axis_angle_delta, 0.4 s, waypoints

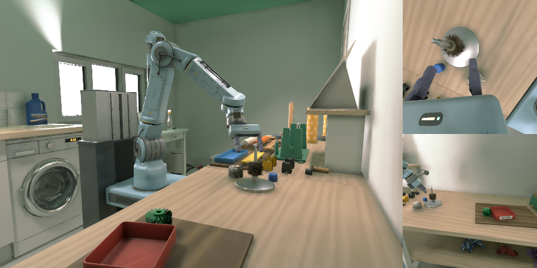R 495 -59 941, 31 -48 -82, -83 -56 1, 68. Camera 748 -856 1091, -45 89 -12, 89 45 0

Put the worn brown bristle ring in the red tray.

position: 1.0 -0.6 0.1; rotation: -0.63 -0.53 0.57 0.2
